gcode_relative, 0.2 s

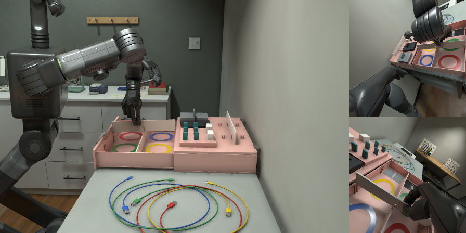R 376 -60 905, 6 -11 -99, -27 -96 9, 0, tips 15 40 125, 23 54 126, 6 54 125, -10 43 56, -21 40 53. L 457 215 1015, 0 0 -100, -57 82 0, 96, tips 15 12 123, 21 -106 124, 4 -106 125, -13 -107 122, -28 -104 102. Base. Camera 263 -1283 1324, 21 93 -31, 98 -22 0

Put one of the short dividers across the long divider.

T1 G91 G1 X-0.4 Y0.0 Z-1.7
